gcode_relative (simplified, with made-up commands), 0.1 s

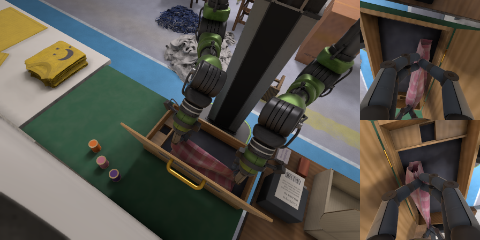R 518 -80 117, 0 0 -100, -99 10 0, 0, tips 0 -5 142, 12 7 145, -12 6 144. L 521 124 117, 0 0 -100, 100 9 0, 0, tips 0 6 142, 12 -8 145, -12 -7 145. Base. Camera 789 18 677, -49 -21 -84, -53 84 9

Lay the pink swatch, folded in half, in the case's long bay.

T1 G91 G1 X-10.5 Y0.7 Z-9.7 A0.1 B-0.1 C0.3 S0.0
T2 G91 G1 X-9.7 Y-0.3 Z-9.7 A0.0 B-0.1 C-0.2 S0.0
